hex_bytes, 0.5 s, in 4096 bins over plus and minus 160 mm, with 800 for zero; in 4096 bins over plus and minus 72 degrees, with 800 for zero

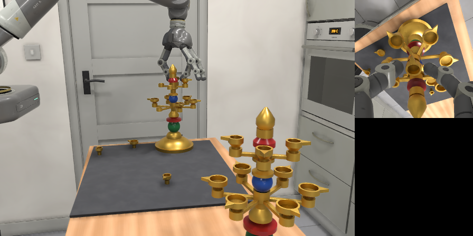R -7 157 1267, -5 99 -11, 92 0 -39, 31, tips 0 -29 176, 30 99 174, 0 26 178, -30 102 173. Base. Camera 438, 0 25 97, 100 2 0

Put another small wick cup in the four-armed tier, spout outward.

86661266D7EE7CE788C368007F08018008D37678008147FE8008B9774800800800
